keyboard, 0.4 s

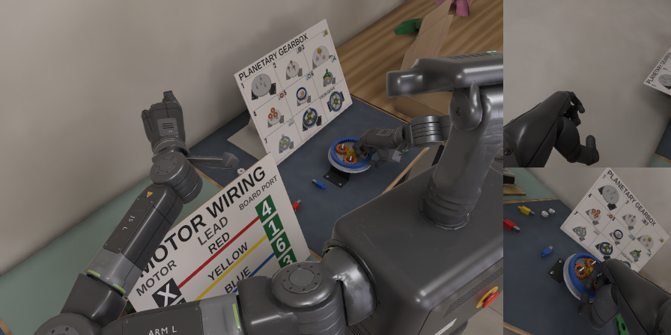R 322 900 896, -7 99 10, -73 -12 68, 2, tips 20 34 107, 20 56 108, 6 45 63, -10 43 56, -22 42 50. L -177 614 724, -27 67 69, 10 73 -67, 29, tips 15 -16 107, 16 -77 107, 6 -43 74, -10 -40 66, -22 -39 59. Base. Camera 958, 0 72 70, 100 0 0

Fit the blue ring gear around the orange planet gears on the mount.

R> f5 x1 thumb -2 -4 2 index -2 4 3 little 0 0 1
